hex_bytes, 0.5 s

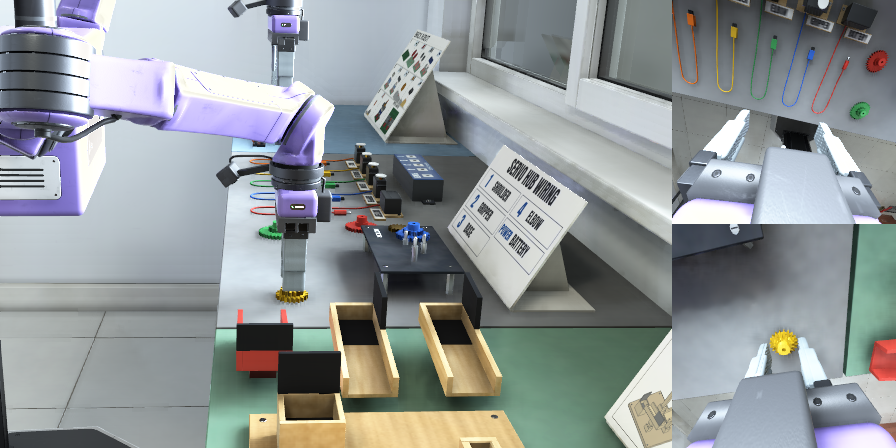R -41 387 1040, -1 100 0, 10 0 -99, 40. L -93 201 1576, 0 100 0, 16 0 -99, 94. Base. Camera 419, 1 29 96, 100 -4 0

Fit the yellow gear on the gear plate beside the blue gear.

80380B823800800800FFF800800800800800800000800800800
